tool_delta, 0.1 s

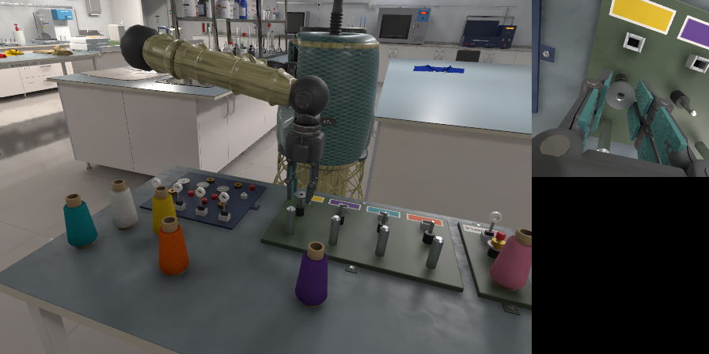R 97 374 716, 0 100 0, 94 0 -35, 32. Camera 455, 1 43 90, 100 -3 0

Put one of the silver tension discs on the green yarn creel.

R500501510500500500491
